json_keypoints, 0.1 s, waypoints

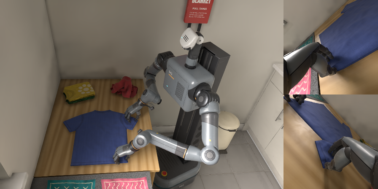R 349 -111 17, 0 0 -100, 99 -16 0, 34, tips 17 21 124, 26 72 125, 6 72 124, -15 71 121. L 539 144 18, 0 -1 -100, -93 36 0, 32, tips 17 -22 124, 26 -71 125, 6 -71 125, -15 -71 121. Base. Camera 861 822 1156, -39 -65 -65, -88 46 8
{"right": {"points": [348.6, -110.5, 137.5, 321.8, -106.3, 17.5, 375.3, -114.8, 17.4], "thumb": [16.9, 21.2, 123.7], "index": [25.8, 72.2, 124.8], "middle": [5.6, 71.6, 124.4], "ring": [-14.8, 71.3, 121.2]}, "left": {"points": [539.4, 145.0, 137.7, 514.8, 153.7, 17.7, 563.5, 134.9, 17.7], "thumb": [17.2, -22.2, 123.5], "index": [25.7, -70.8, 125.1], "middle": [5.6, -70.8, 124.6], "ring": [-14.7, -71.2, 121.1]}, "base": [0.0, 0.0, 0.000]}

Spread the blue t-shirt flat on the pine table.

{"right": {"points": [351.9, -110.5, 134.4, 329.8, -107.4, 14.5, 372.5, -114.2, 14.3], "thumb": [16.9, 26.8, 123.8], "index": [24.7, 64.8, 124.9], "middle": [5.6, 65.4, 124.4], "ring": [-14.6, 63.6, 121.2]}, "left": {"points": [541.8, 143.8, 133.6, 521.3, 152.0, 13.8, 560.2, 136.9, 13.4], "thumb": [17.2, -26.6, 123.5], "index": [24.6, -62.6, 124.6], "middle": [5.6, -64.5, 124.6], "ring": [-14.6, -64.8, 121.1]}}
